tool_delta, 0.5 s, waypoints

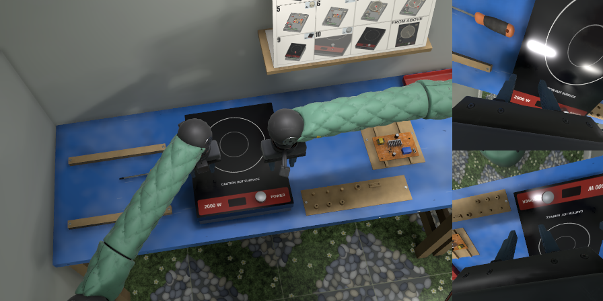R 98 1224 590, 1 100 0, -98 1 -18, 46. L -129 1280 601, 0 100 0, 96 0 27, 46. Base. Camera 1415, -4 89 46, 100 5 0

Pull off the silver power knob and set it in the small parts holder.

R546570562499499504500 L496514510500500500500 B500500500
